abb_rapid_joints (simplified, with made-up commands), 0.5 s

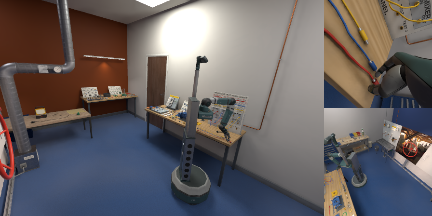R joints -12 81 115 -59 -38, 461 77 806, 27 -32 -91, 74 67 -2, 14, tips 15 27 125, 16 67 125, 6 44 74. Torso joints 855. Base. Camera -440 -1618 1711, -2 96 -28, 100 4 5
MoveAbsJ [-12.2,81.1,115.4,-59.2,-38.4], v10, fine, tool0;
g_MoveTo 13.8;
Set_thumb [15.3,26.5,124.6];
Set_index [15.5,66.9,125.4];
Set_middle [6.4,43.7,73.8];
Set_torso [854.8];
Set_base [0.0,0.0,0.0];

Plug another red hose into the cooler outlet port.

MoveAbsJ [-16.2,76.7,124.6,-64.4,-29.0], v150, fine, tool0;
g_MoveTo 13.7;
Set_thumb [15.2,26.7,124.6];
Set_index [15.6,67.1,125.5];
Set_middle [6.3,43.6,74.4];
